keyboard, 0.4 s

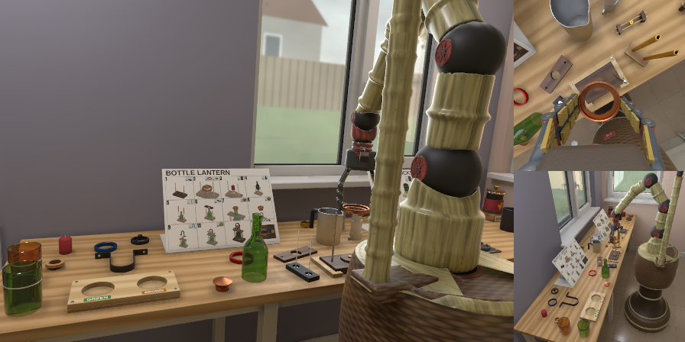R 334 277 1123, 0 100 0, 99 0 -14, 84. Base. Camera 486, 1 16 99, 100 -6 0

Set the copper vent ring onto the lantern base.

> f86 x9
